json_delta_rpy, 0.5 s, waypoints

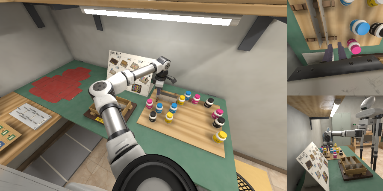R 790 41 111, -1 1 -100, -100 2 1, 17. Base. Head 14 46. Camera 248 19 624, 68 17 -72, 24 -97 0

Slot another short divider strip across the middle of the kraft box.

{"arm": {"position": {"x": 21.9, "y": -75.9, "z": -14.1}, "rotation": {"roll": -0.3, "pitch": 0.0, "yaw": -8.2}}, "base": {"forward": 0.0, "left": 0.1, "turn_left": 0.0}}
